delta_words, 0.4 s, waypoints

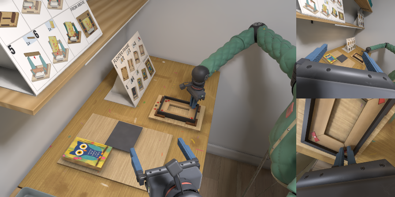R 342 959 1248, 0 100 1, -41 0 91, 11. L 72 501 471, -30 7 95, 95 -6 31, 110. Base. Camera 1008, 6 60 80, 100 -10 0

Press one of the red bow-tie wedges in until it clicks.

R right 5 up 6 away 2 cw 29 close 11 L right 0 B500500500
